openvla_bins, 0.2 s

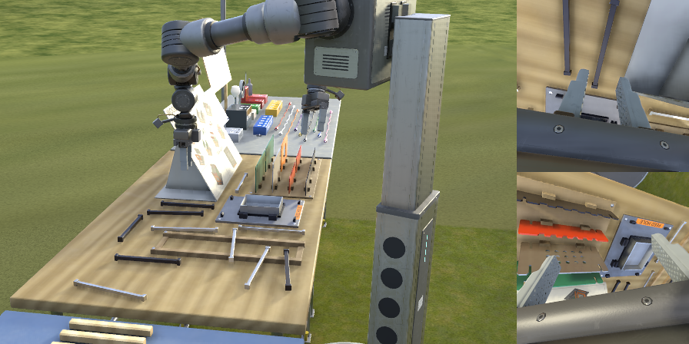R 182 -144 2110, -13 99 -9, 39 -3 -92, 110. L -225 -24 1937, -1 95 31, 15 -30 94, 34. Base. Camera 708, 1 -95 -31

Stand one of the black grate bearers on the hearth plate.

123 138 112 139 87 124 255 128 128 128 128 128 128 79 128 128 128
